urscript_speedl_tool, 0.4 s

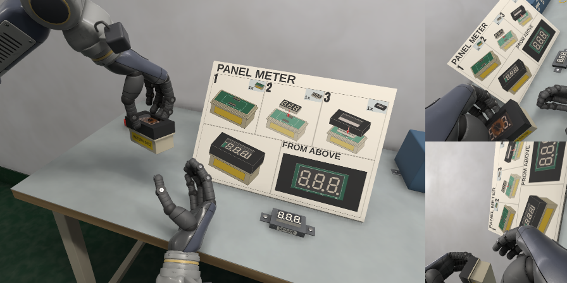R -45 308 385, -52 -64 57, 75 -1 66, 58, tips 15 10 124, 21 83 126, 4 83 125, -12 84 122, -27 85 109. L -104 234 458, 0 100 2, -73 1 -69, 42, tips 15 -18 124, 21 -75 125, 3 -75 125, -13 -70 121, -28 -71 109. Base. Camera 442, 3 52 85, 100 -6 0

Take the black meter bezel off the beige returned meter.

speedl(in_tool([0.006, -0.002, 0.036, -0.01, 0.56, 0.00]), a=5) # right
rq_move(100) # right
set_thumb([0.000, 0.000, 0.000]) # right
set_index([0.000, 0.000, 0.000]) # right
set_middle([0.000, 0.000, 0.000]) # right
set_ring([0.000, 0.000, 0.000]) # right
set_little([0.000, 0.000, 0.000]) # right
speedl(in_tool([0.109, 0.010, -0.054, -0.01, 0.00, 0.16]), a=5) # left
rq_move(185) # left
set_thumb([0.000, 0.000, 0.000]) # left
set_index([0.000, 0.000, 0.000]) # left
set_middle([0.000, 0.000, 0.000]) # left
set_ring([0.000, 0.000, 0.000]) # left
set_little([0.000, 0.000, 0.000]) # left
set_base([0.000, 0.000, 0.000])
